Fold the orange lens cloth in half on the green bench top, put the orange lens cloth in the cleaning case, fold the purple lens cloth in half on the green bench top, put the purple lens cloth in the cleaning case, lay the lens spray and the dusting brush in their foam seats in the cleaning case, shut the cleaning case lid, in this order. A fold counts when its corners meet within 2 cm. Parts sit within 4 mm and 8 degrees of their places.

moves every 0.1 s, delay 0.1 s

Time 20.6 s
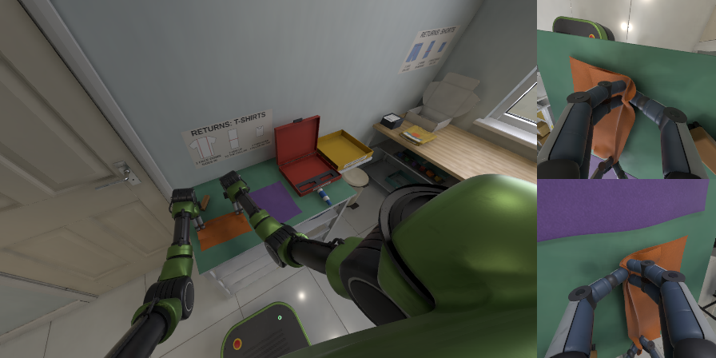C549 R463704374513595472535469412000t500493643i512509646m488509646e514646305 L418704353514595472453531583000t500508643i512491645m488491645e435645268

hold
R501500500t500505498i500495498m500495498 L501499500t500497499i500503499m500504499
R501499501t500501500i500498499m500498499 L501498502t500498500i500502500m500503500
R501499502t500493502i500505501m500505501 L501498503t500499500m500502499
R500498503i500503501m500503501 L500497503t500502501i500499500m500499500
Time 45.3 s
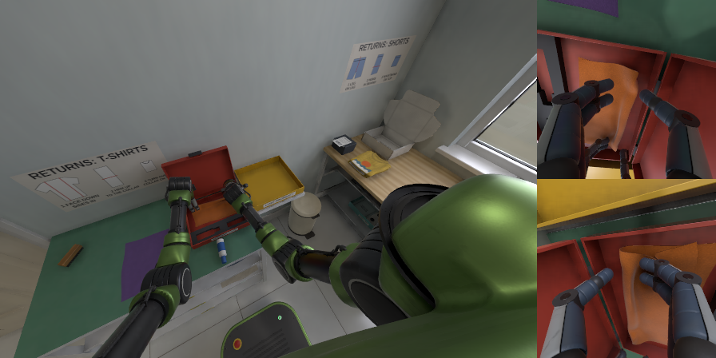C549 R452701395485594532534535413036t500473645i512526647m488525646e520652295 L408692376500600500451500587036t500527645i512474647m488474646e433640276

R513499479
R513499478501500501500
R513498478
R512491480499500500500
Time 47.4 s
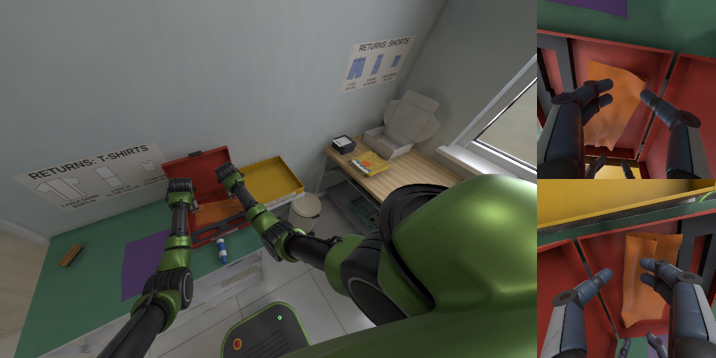C549 R453692393500600499534499406038t500472645i512527647m488527646e511643308 L410692374500600499453501588037t500528645i512474647m488473646e434642273

R513534496498507499500 L508534505
R508529497 L505529502
R503519498 L502518500
hold
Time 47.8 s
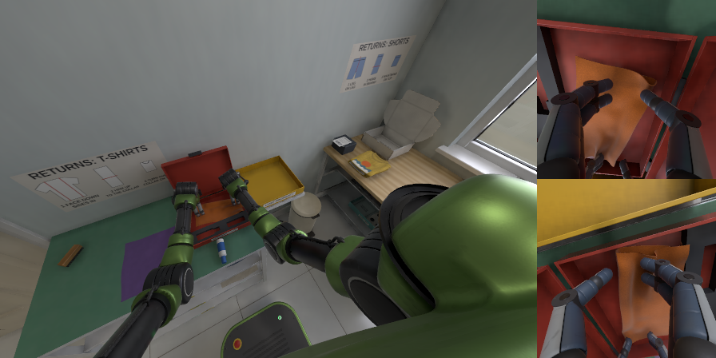C549 R457702392501600497527497404038t500472645i512527647m488527646e513644306 L412702375501600496457504590038t500528645i512473647m488473646e434640276

L500502499
hold
hold
hold
hold
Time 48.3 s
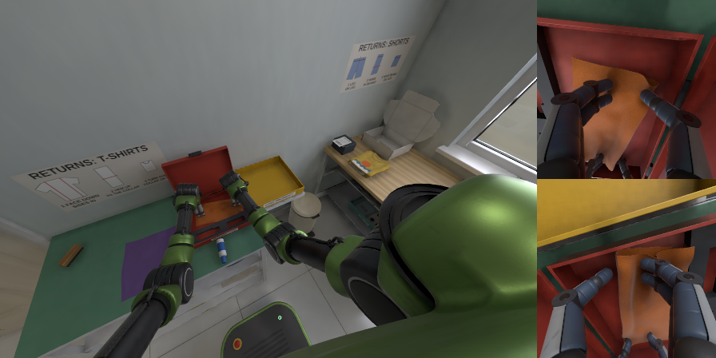C549 R457704392501600497527497404038t500472645i512527646m488527646e513644307 L412704375501600497457503590037t500528645i512473647m488473646e434640276

R501500499t500503500i500498500m500497500 Lt500498500i500502500m500503500
R501501498m500499500 L501501498t500497499i500503499
R502501497t500506498i500495499m500496499 L501501496t500497500i500503500
R502501495t500510497i500492498m500493498 L502502495
R502501495t500507498i500494499m500495499 L502501495t500495499i500504499m500504499
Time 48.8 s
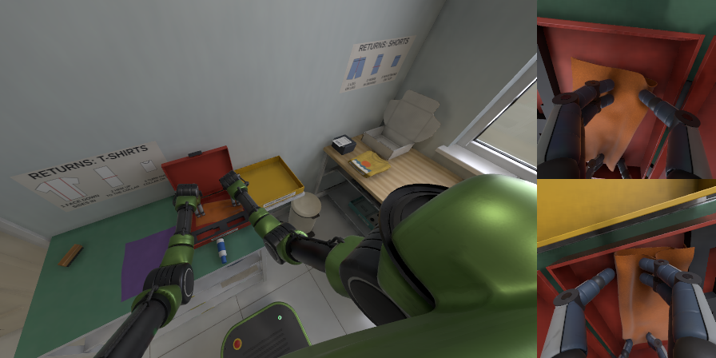C549 R457704391501600497527497404031t500476645i512524646m488525646e513644306 L412704375501600497457503590033t500525645i512476646m488476646e435640276

R502501495t500507498i500494499m500494499 L502502495t500490497i500508498m500507498
R501501496t500506499i500494499m500495499 L502502494t500490497i500508498m500508498
R502500495m500495499 L502501494t500492498i500507499m500507499
R502500495t500504500i500495500m500496500 L502500495t500495499i500505499m500505499
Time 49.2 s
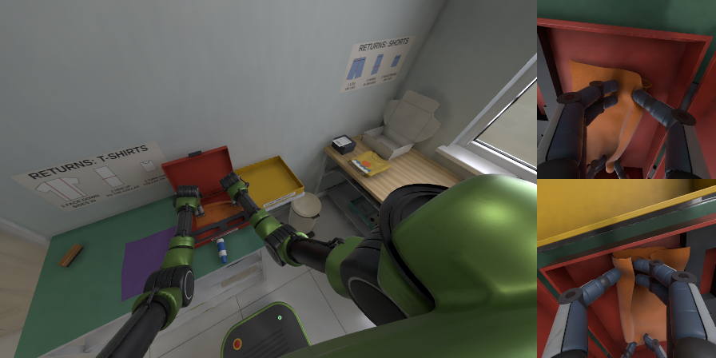C549 R457704390501600497527496404016t500485642i512517644m488518644e513645305 L413704374501600497457503590017t500517642i512483645m488482645e435641275

R502500495t500503500i500496500m500496500 L502499495t500496500i500504500m500504500
R502500495t500503500i500496500 L502499495t500496500i500504500m500504500
R502500495t500504499i500496500m500496500 L502499495
R502500495t500504499i500496500 L502500495t500496499i500504499m500504499
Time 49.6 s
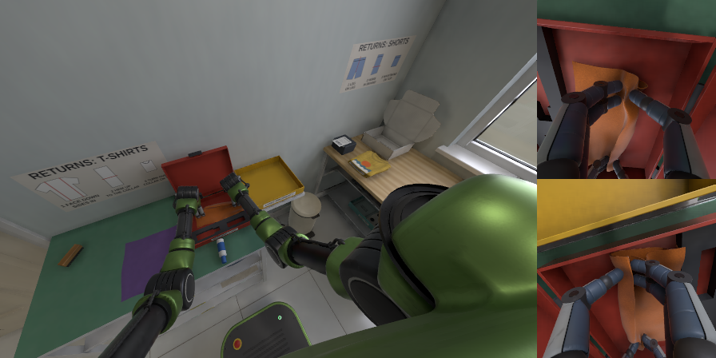C549 R458704389501600497527497404009t500488643i512513644m488514644e514646304 L413704372501600497457503590008t500512642i512487645m488487645e435642273

R502500495t500504499m500497500 L502500495i500504499m500504499
R502501495t500504499i500497499m500497499 L502500495t500497499i500504499
Ri500497500m500497500 Lt500497500
R501501497t500503500 Lm500502500
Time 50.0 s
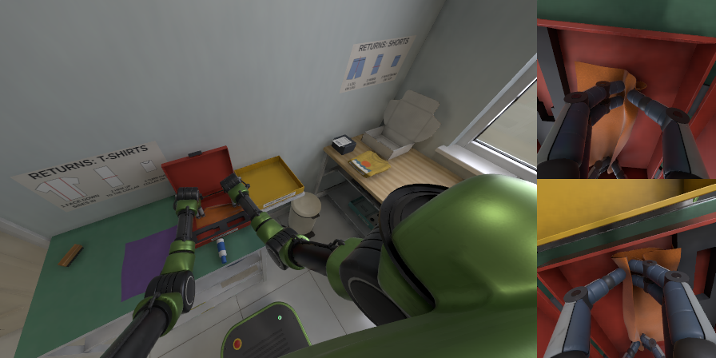C549 R458704388501600497527497404003t500491642i512510644m488511644e515647303 L414704371501600497457503590002t500510642i512490644m488490644e435643272

Ri500497500 Lt500497500i500503500m500503500
R501500498t500504499i500497499m500497499 L500499499
R500494499i500496499m500496499 L500493500t500497499i500504499m500504499
R500487501t500504499 L499486502t500496499i500504499
R499481502 L499479503i500504499m500504499
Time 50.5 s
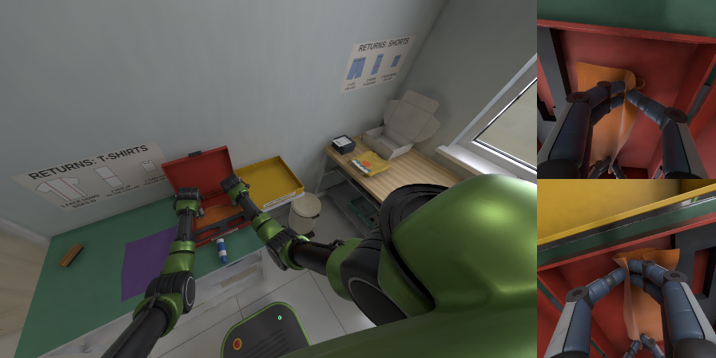C549 R458704387501600497527497404001t500491642i512509645m488510645e515647303 L414704371501600497457503590001t500509642i512491645m488491645e436643271

R499478503t500504499i500496499 L499477503i500504499
R499482502t500505499m500496499 L499482501t500496499m500504499
R500489501 Lt500495498i500505498
Rt500505498i500495498 Lm500505498
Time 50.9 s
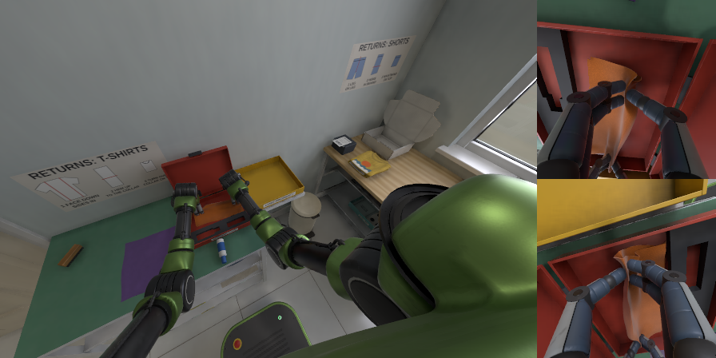C549 R458698388501600497527497404000t500492643i512509645m488510645e515647303 L414698372501600497457503590000t500509643i512491645m488491645e435643272

Rt500505498m500494498
Ri500494498
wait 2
Rt500506498
R499499501
R496500506501498501500 L500500500501500500500
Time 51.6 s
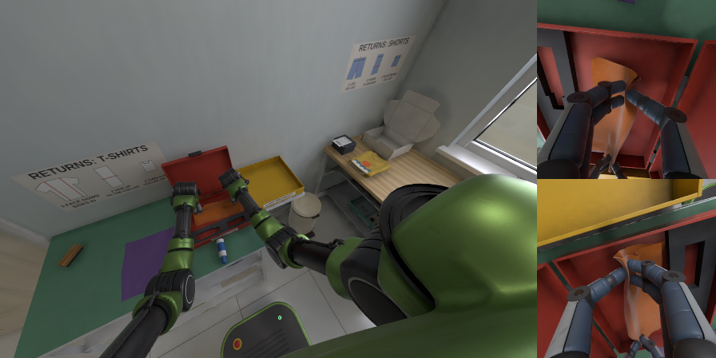C549 R458697388501600497527497404000t500492643i512509645m488510645e514646304 L414697372501600497457503590000t500508643i512491645m488491645e435642272

R493501511501496501500 L499502501502499500500
R491502516502494501500i500494498 L498503502502498501500
R490503518502493501500 L498503503502498501500
R490502518502493501500 L498503503502498501500
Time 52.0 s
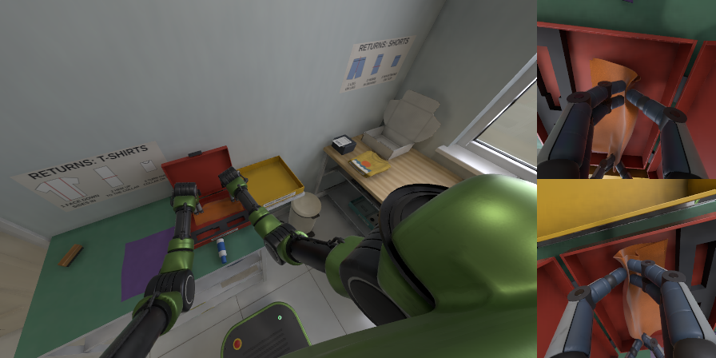C549 R456698392501600498531498405000t500492643i512509646m488510646e513645306 L413698373501600498456502590000t500508643i512491645m488491645e435643272

R492502515502495501500
hold
hold
hold
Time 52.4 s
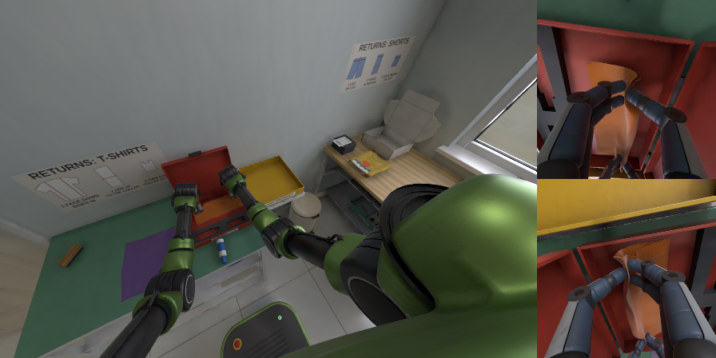C549 R454699397500600500536500407000t500492644i512509646m488510646e511642310 L413699373500600500455500589000t500508643i512491645m488491645e435642272

hold
R501503499 L499503500500499500500
R500506498 L497506502
R500509498 L496509503500498500500
R500509498 L496509504t500496499i500504499m500504499
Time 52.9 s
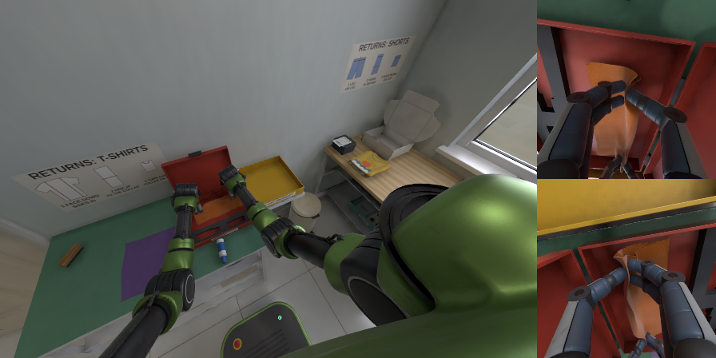C549 R453700397500600500536500407000t500492644i512509646m488510646e511641310 L412699374500600500454500589000t500508643i512491645m488491645e435642273

R500506500t500504499i500496499m500496499 L497506504t500498499i500503499m500502499
R500502501t500497501i500502500m500501500 L497501503t500498500m500502500
R499498502t500493502i500505501m500504501 L498497503t500500501i500501500m500499500
R499496502t500492502i500506501m500505501 L498496502t500505502i500496501m500495501
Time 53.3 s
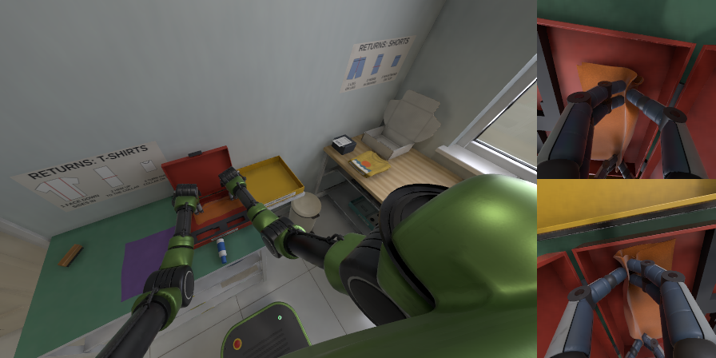C549 R453702397500600500536500407001t500492644i512509646m488510646e511641310 L411702375500600500453500588000t500509643i512491645m488491645e435641275

R499495502t500491501i500507501m500507501 L499496502t500509502i500492501m500492501
R499495502t500495500m500504500 L499496502t500507501i500494501m500494501
R499496503t500495500i500505500m500505500 L499495503t500508501i500492501m500493501
R498496503 L498495503t500504500i500496500m500496500
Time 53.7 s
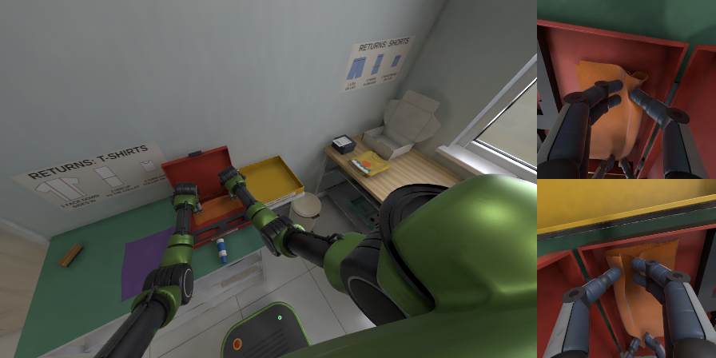C549 R453701398500600500536500407016t500482646i512516647m488516647e510641311 L411701376500600500453500588013t500516645i512486646m488485646e434640275

R498496503t500497500i500504500m500504500 L498495503t500505500i500495500m500496500
R498494502 L498495502m500497500
R499489501 L499490501t500502500
R500484499t500496500i500504500m500504500 L500484499t500504500i500496500m500496500
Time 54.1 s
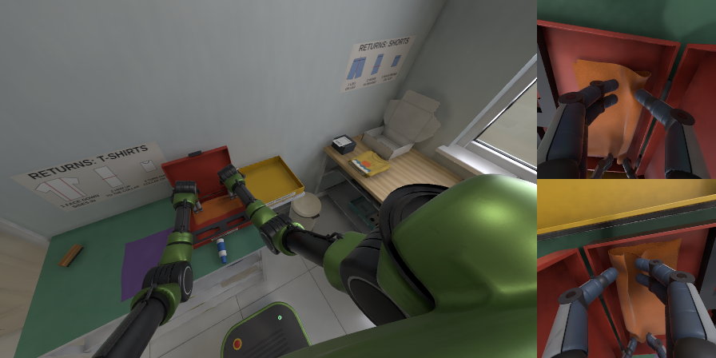C549 R452700399500600500536500407024t500479646i512520647m488520646e509639312 L410700378500600500453500588023t500521645i512480647m488481647e434639277

R501478493t500494500i500506500m500506500 L500478494501499500500t500505500i500494500m500494500
R502475485 L500475487t500505500
R502475479 L499476483500498500500
R502479478 L499479482
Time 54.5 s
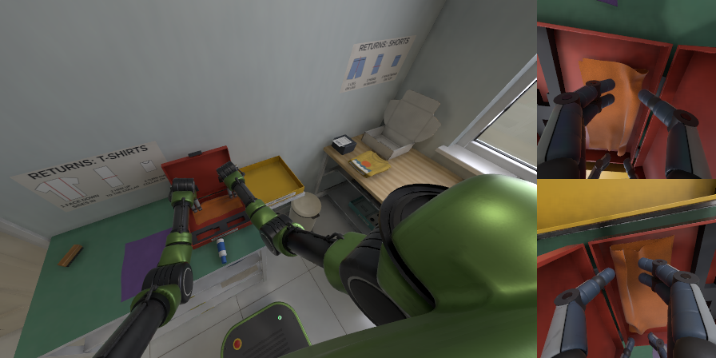C549 R452694398500600500536500407034t500474646i512525647m488525647e510640311 L410694376500600500452500588033t500526646i512475647m488475647e434640275

R501487483 L499486486
hold
R500497496
hold
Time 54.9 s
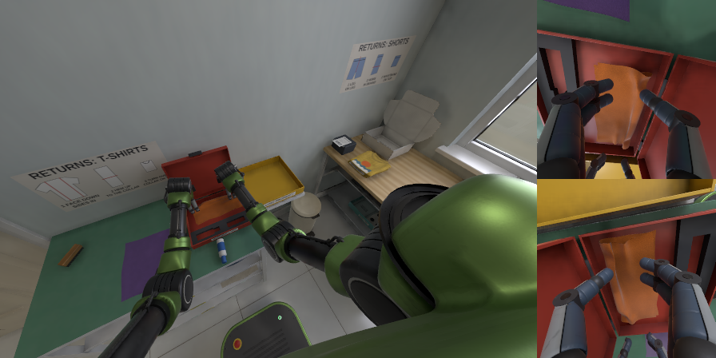C549 R452689393500600500536500407036t500473646i512526647m488526647e511643307 L409689372500600500451500587036t500527646i512474647m488474647e434643272

hold
L501499499
hold
R501499498t500496500i500504500m500504500 L501499498t500504500i500496500m500496500
R504497493t500488500i500512500m500512500 L503497492t500512500i500488500m500487500
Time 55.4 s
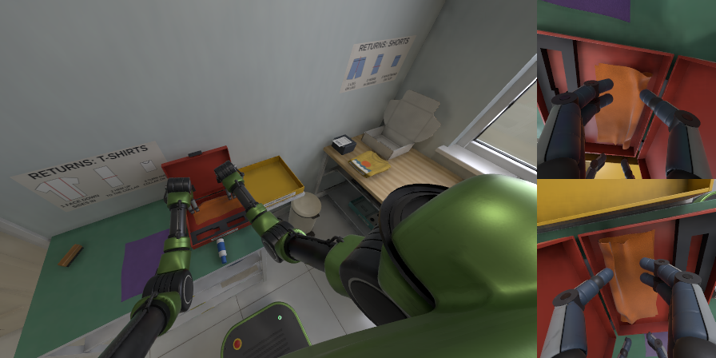C549 R452689392500600500536500407036t500473646i512526647m488526647e511643307 L409689372500600500451500587036t500527646i512474647m488474647e434643272

R507494486t500484500i500516500m500516500 L505494485t500516500i500484500m500484500
R511490477t500487500 L509490476t500513500
R515487470 L511487470
R517485467 L513485465
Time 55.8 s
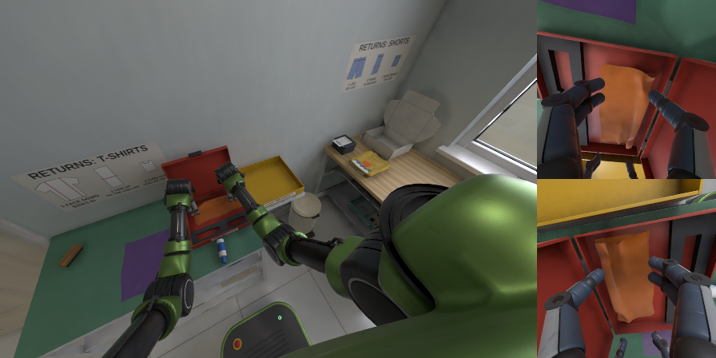C549 R454688389500600500536500407064t500459646i512540647m488540647e513645304 L411688368500600500451500587064t500541646i512461647m488460647e435645269

R518485465 L513485464
R517485465 L513485463i500499500m500499500
R517485465 L513485464
R517485465 L513485463
